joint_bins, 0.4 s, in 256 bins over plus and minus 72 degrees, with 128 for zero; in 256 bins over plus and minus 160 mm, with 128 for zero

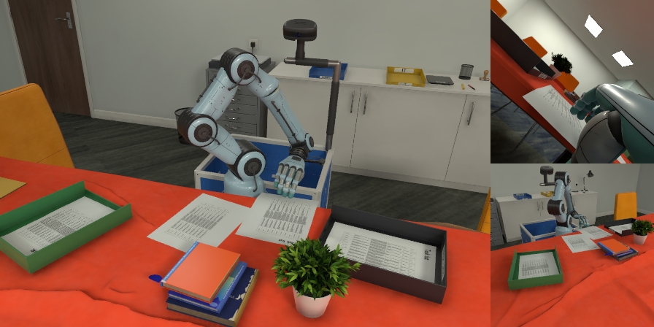R joints -134 -49 78 116 136 -101 -33, 314 188 -3, 63 -11 -77, 78 11 62, 102, tips 18 -10 147, 25 111 149, 5 110 149, -15 108 145, -33 110 129. Camera 1535 404 730, -86 -27 -44, -30 95 1

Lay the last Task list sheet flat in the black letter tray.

127 131 132 126 126 125 136 212 128 128 128 128 121 128 128 123 128 128 124 128 128 125 129
